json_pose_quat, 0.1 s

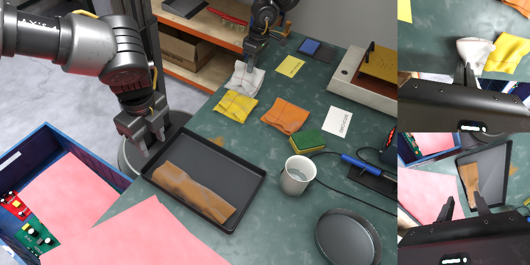R 334 -383 209, 11 0 -99, 4 100 0, 45. L 332 153 65, 0 -12 -99, -1 -99 12, 3. Base. Camera 637 -634 741, -35 51 -79, 83 56 0
{"right": {"position": [0.334, -0.383, 0.209], "rotation": [0.053, 0.021, 0.998, -0.001], "gripper": 0.045}, "left": {"position": [0.332, 0.153, 0.065], "rotation": [0.058, 0.998, -0.004, 0.002], "gripper": 0.003}, "base": [0.000, 0.000, 0.000]}

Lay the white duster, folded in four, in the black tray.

{"right": {"rotation": [0.052, 0.021, 0.998, -0.001]}, "left": {"position": [0.334, 0.144, 0.087], "rotation": [0.039, 0.999, -0.004, 0.000], "gripper": 0.001}}
